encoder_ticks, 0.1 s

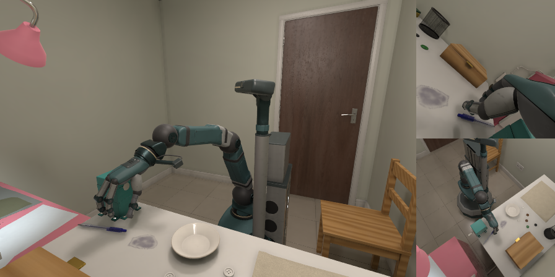R joints -77 17 64 41 -5, 200 643 1010, 13 34 -93, 15 92 35, 21, tips 48 28 121, 22 62 125, 4 65 125. Torso joints 274. Camera -213 938 1295, 44 -87 -23, -90 -44 -2
1176,2239,2777,2518,1993,21,48,28,121,22,62,125,4,65,125,274

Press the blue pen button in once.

1177,2221,2746,2550,2005,80,18,-7,124,21,102,125,4,95,126,274
